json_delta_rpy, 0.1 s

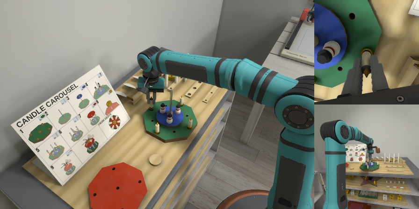R 721 -164 85, 0 0 -100, 91 42 0, 14. Base. Camera 323 521 834, 34 -63 -70, -88 -48 0

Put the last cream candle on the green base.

{"arm": {"position": {"x": 0.2, "y": 0.2, "z": -1.7}, "grip": 0.00}}
